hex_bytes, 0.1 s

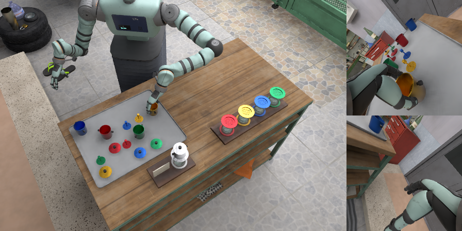R -634 1167 1039, 0 100 0, -44 0 -90, 81, tips 13 -10 103, 18 89 104, 3 90 105. L -101 1153 853, 0 100 0, 61 0 79, 51, tips 13 -13 104, 17 -79 107, 3 -73 105. Base. Camera 1961, 0 82 57, 100 0 0

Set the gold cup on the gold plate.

8008008008008008000008008008008008008008008008008008008008008008008FF800800800800800800800800800800800800
